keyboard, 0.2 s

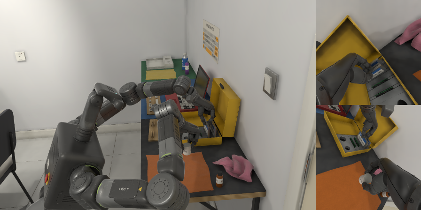R 85 610 930, 0 100 0, 81 0 59, 26, tips 16 25 124, 24 65 125, 6 66 125, -10 43 56, -22 41 51. L 200 623 1141, 4 100 0, -100 4 -3, 2, tips 15 -39 125, 24 -56 125, 6 -56 126, -10 -42 56, -22 -42 51. Base. Camera 713, -2 41 91, 100 5 0

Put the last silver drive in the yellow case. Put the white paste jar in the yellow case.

R> x15 L> r2 s1 thumb -1 11 3 index 1 -6 2 middle 0 -6 3
